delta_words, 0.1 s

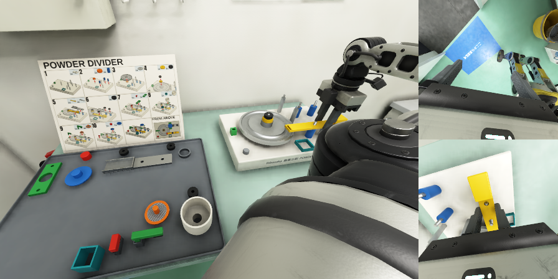R 373 316 436, 0 100 0, 17 0 -98, 29. L -428 225 -287, 0 100 0, 68 0 73, 110. Base. Head -47 42. Camera 423, 0 67 74, 100 0 0

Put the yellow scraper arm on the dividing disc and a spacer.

R down 3 close 14 L right 0 B500500500
